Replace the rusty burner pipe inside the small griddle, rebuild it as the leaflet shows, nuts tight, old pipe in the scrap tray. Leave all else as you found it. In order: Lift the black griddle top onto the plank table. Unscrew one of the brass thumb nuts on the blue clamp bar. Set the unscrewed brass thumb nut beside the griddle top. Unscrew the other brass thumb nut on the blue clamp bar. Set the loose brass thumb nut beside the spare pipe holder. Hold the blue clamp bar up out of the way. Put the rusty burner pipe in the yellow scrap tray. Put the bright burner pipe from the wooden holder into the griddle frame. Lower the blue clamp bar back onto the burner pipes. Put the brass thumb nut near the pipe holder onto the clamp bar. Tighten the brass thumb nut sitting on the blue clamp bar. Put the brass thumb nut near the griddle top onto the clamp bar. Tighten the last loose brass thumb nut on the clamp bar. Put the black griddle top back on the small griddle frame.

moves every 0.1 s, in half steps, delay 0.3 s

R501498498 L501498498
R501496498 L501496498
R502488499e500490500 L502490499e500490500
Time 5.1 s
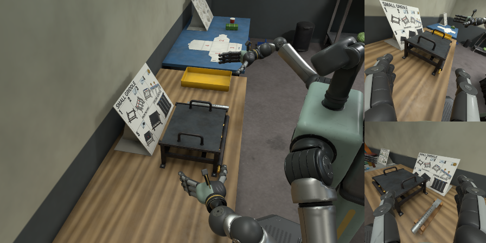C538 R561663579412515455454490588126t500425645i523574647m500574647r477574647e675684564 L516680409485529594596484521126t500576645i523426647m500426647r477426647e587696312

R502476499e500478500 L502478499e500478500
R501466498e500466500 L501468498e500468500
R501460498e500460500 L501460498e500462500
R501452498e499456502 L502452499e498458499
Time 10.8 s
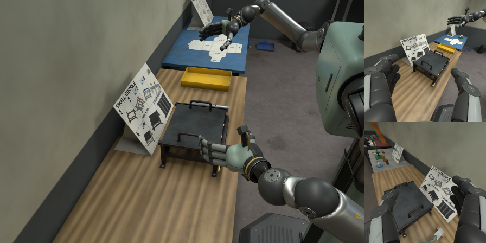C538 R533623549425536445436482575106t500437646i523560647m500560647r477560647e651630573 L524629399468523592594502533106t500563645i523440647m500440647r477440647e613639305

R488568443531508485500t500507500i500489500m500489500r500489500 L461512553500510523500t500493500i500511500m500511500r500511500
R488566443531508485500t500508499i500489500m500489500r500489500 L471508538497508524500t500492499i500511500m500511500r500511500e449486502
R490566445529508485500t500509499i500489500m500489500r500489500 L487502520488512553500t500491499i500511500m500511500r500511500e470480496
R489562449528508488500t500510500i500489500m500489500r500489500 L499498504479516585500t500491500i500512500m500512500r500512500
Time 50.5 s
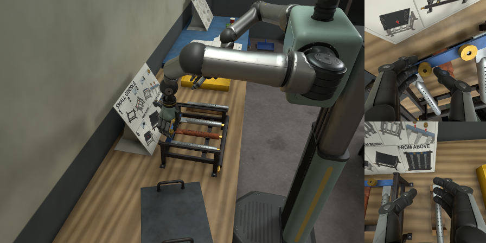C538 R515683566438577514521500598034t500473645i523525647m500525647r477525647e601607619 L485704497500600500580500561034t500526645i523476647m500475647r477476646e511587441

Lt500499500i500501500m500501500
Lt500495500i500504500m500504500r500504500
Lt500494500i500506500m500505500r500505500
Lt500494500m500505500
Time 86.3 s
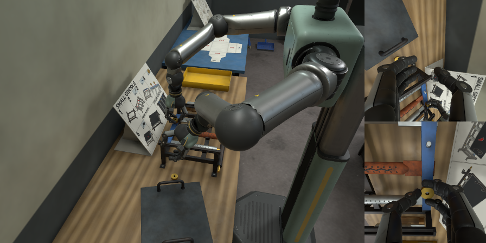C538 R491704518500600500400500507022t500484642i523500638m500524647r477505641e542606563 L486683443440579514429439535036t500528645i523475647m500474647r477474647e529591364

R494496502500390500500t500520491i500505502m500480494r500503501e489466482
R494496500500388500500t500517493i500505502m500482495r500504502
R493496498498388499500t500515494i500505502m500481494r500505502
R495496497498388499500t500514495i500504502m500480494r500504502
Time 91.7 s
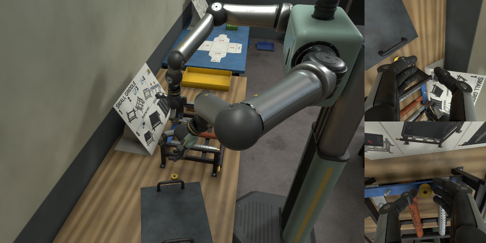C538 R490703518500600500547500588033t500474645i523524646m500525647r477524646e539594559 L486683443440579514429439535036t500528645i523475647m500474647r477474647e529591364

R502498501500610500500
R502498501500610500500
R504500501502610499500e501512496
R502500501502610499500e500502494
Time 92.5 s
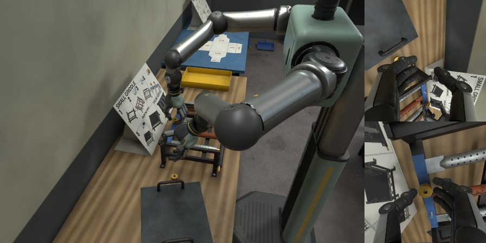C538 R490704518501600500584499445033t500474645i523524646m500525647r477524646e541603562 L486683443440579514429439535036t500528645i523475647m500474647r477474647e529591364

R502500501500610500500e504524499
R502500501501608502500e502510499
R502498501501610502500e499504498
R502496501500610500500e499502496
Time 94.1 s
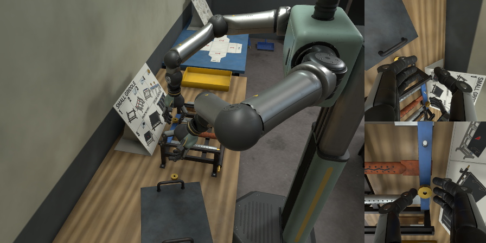C538 R490704518500600500401500517033t500474645i523524646m500525647r477524646e542607563 L486683443440579514429439535036t500528645i523475647m500474647r477474647e529591364

Rm500495500r500496500
Rt500505500i500495500m500495500r500496500
Rt500504499i500498500m500497499r500499500
Rt500520492i500491497m500489496r500491497
Rt500534482i500484493m500480492r500483494
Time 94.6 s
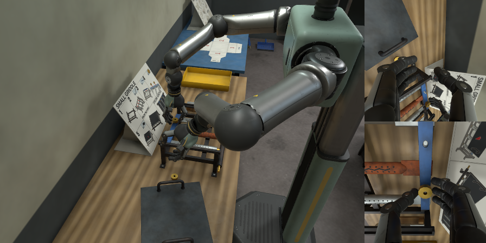C538 R490704518500600500401500517027t500477645i523520647m500522647r477521646e542607563 L486683443440579514429439535036t500528645i523475647m500474647r477474647e529591364

Rt500535479i500483492m500478491r500483493
R499496502499482502500t500531483i500489496m500475491r500489496
R495496504498440501500t500526487i500497500m500477493r500498500
R495496504500406500500t500521490i500503503m500479494r500505503e493470490
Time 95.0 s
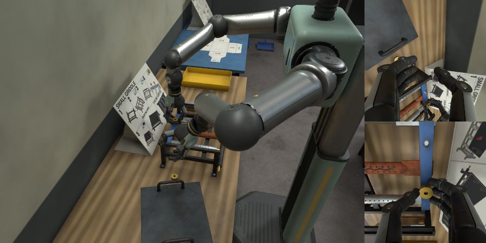C538 R491704518500600500401500517023t500481644i523511644m500522647r477512644e542607563 L486683443440579514429439535036t500528645i523475647m500474647r477474647e529591364

R494496502500390500500t500518493i500505503m500481495r500508504
R494496500500388500500t500514495i500506503m500483496r500508504
R496496499500388500500t500511496i500506502m500485496r500505502
R496496499499388498500t500508497i500506502m500488497r500503501e494466481
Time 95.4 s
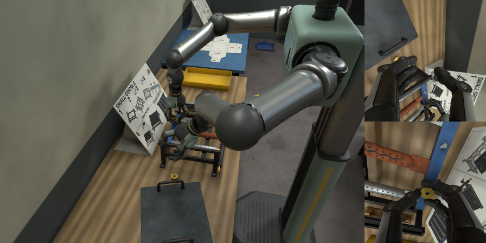C538 R491704518500600500405500468023t500484643i523503641m500524647r477505642e541602563 L486683443440579514429439535036t500528645i523475647m500474647r477474647e529591364

R498498499498388499500t500506498i500506502m500489498r500503501
R499498496498388501500t500505499m500490498r500503501
R499498498500390500500t500507498m500489497e491470478
R499498498500386500500t500508497
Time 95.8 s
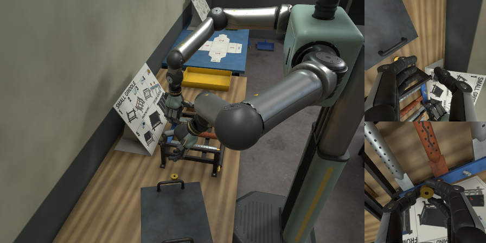C538 R490704519500600500451500413024t500482644i523509644m500523647r477512645e540597561 L486683444440579514429439535036t500528645i523475647m500474647r477474647e529591364

R502498499500388500500e496482485
R502498499499388498500e495496491
R502498499499388498500t500509497e496500493
R504498499498388499500t500511496i500499499m500489496r500499499e498500494
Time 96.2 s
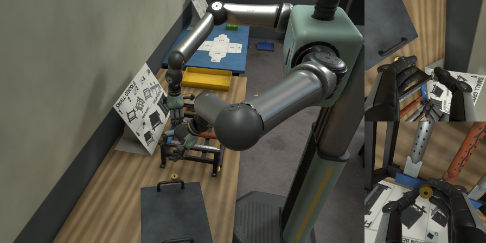C538 R490704518500600500532500405024t500480645i523513645m500522647r477514645e539591558 L486683443440579514429439535036t500528645i523475647m500474647r477474647e529591364

R504498499498388501500m500488496e500502494
R504498499500390500500t500512496e498502492
R506498498500390500500t500513495i500498500m500487496r500499500e498504494
R506498500499390498500t500515495m500486496r500498500e498502492
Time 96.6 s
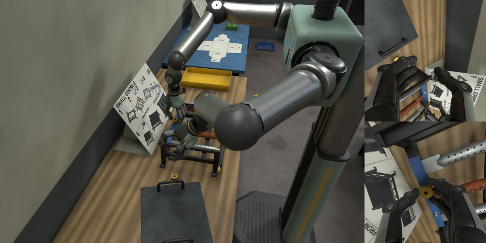C538 R490704518501600500595499470024t500480645i523512645m500522647r477514645e539589557 L485683443440579514429439535036t500528645i523475647m500474647r477474647e529591364

R506498500499388498500t500515494i500498499r500498499e498504494
R506498500500390500500t500514495i500499500e498504501
R507498502500390500500t500512496m500488496r500501500e499500496
R507498502499388498500t500510497i500501501m500487496e497500497
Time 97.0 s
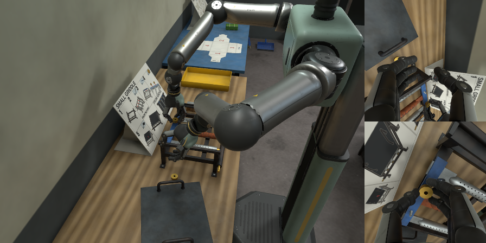C538 R489703518501600500586499550024t500480645i523511644m500522647r477512645e538589556 L485683443440579514429439535036t500528645i523475647m500474647r477474647e529591364

R507498502499390498500e499504496
R505498503499392498500t500509497i500502500m500488496r500502501e498504499
R505498503500390500500t500508497i500502500m500490497e499498496
R505498503500406500500t500507498r500502501
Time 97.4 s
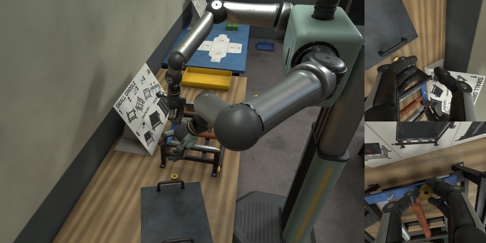C538 R490703518500600501530499595024t500480645i523510644m500522647r477512644e538589556 L486683443440579514429439535036t500528645i523475647m500474647r477474647e529591364

R503498503500450500500m500488496
R503498503500486500500t500508497
hold
hold
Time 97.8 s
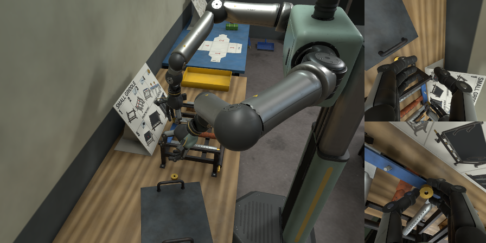C538 R490703517500600501451499587024t500480645i523512645m500523647r477514645e538587555 L486683443440579514429439535036t500528645i523475647m500474647r477474647e529591364

Rt500505498m500493498
Rt500501500m500499500
R503498503t500499500m500501500
Ri500501500r500501500
Rt500499500i500502500m500501500r500502500
Ri500502500m500501500r500502500
Rt500496500i500505500m500504500r500505500
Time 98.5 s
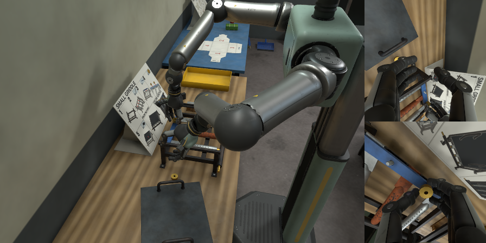C538 R490703518500600501449499586027t500479645i523512645m500524648r477514645e538587555 L486683443440579514429439535036t500528645i523475647m500474647r477474647e529591364

Rt500495500i500508501r500507501
Ri500508501m500501499r500507501
Rt500498500i500506501m500498499
R502498501500516500500i500504501
R502498501500558500500
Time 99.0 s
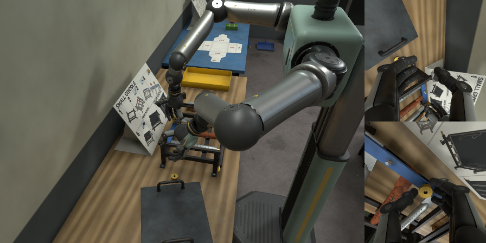C538 R490703518500600501449499586035t500475645i523519645m500527648r477520646e538587555 L486683443440579514429439535036t500528645i523475647m500474647r477474647e529591364

R502498501498594501500r500501500
R502500501501610502500
R502500501501610502500
R502498501501608502500
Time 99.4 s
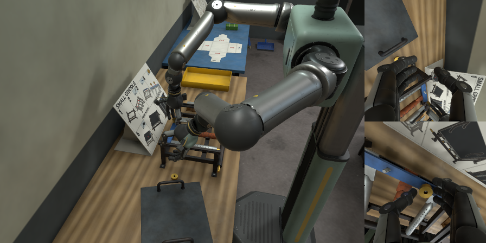C538 R490703518500600501476499597034t500473645i523524646m500525647r477523646e538589556 L486683443440579514429439535036t500528645i523475647m500474647r477474647e529591364

R502498501500610500500
R504498501500610500500
R503498503501610502500
R502498501501610502500
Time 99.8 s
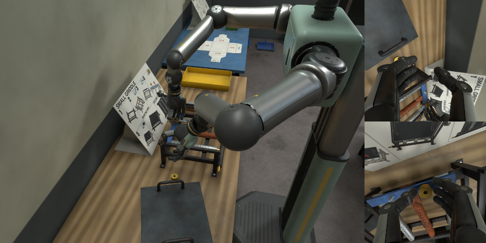C538 R490703518500600500556500583034t500473645i523524646m500525647r477524646e540596560 L486683443440579514429439535036t500528645i523475647m500474647r477474647e529591364

R502500501500610500500e498510494
R502500501500610500500e495498491
R502498499500610500500e498502494
R504498501500610500500e496502495
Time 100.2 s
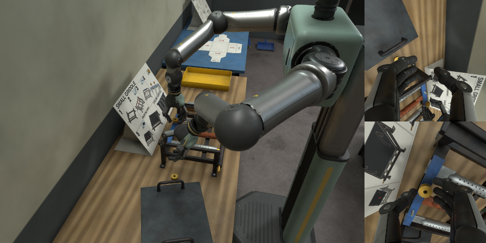C538 R490703518500600500599500514034t500473645i523524646m500525647r477524646e541603563 L486683443440579514429439535036t500528645i523475647m500474647r477474647e529591364

R503498503501610502500e500500500
R502498501501608502500e499504498
R502498501500610500500e501504498
R502498501500610500500e501506498
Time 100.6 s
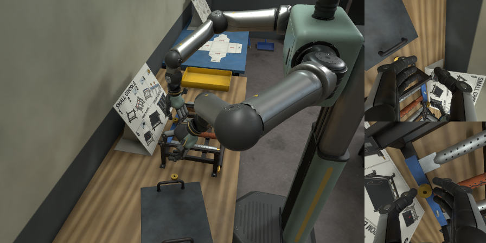C538 R490703518500600500577499436034t500473645i523524646m500525647r477524646e541602562 L486683443440579514429439535036t500528645i523475647m500474647r477474647e529591364

R502498501500610500500
R502498501500610500500
R502498501501610502500e502512499
R504500501501610502500e496500495
